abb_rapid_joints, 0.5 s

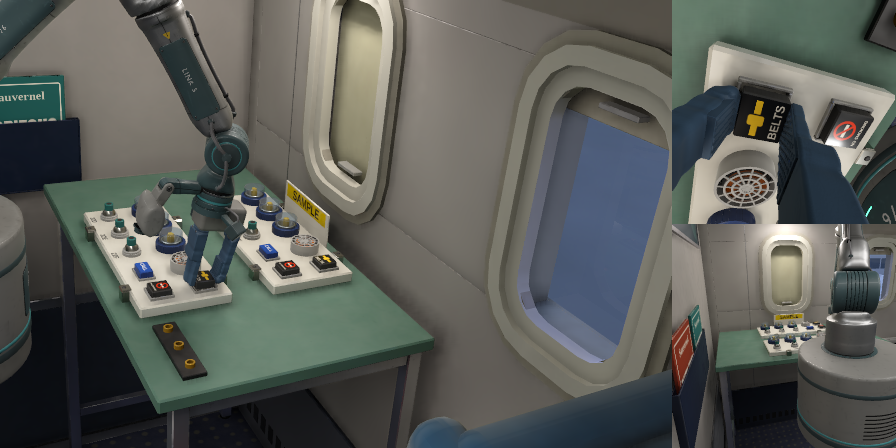R joints 24 37 115 -1 39 -113, 430 -177 47, -19 7 -98, -98 -1 19, 35. Torso joints 159. Base. Camera -18 -1403 755, 47 78 -41, 88 -47 9
MoveAbsJ [23.5,37.1,115.4,-1.0,39.2,-113.1], vmax, fine, tool0;
g_MoveTo 35.0;
Set_torso [159.3];
Set_base [0.0,0.0,0.0];

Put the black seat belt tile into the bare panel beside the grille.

MoveAbsJ [22.7,36.3,118.7,-4.0,32.1,-109.4], vmax, fine, tool0;
g_MoveTo 31.0;
Set_base [0.0,-0.1,0.0];
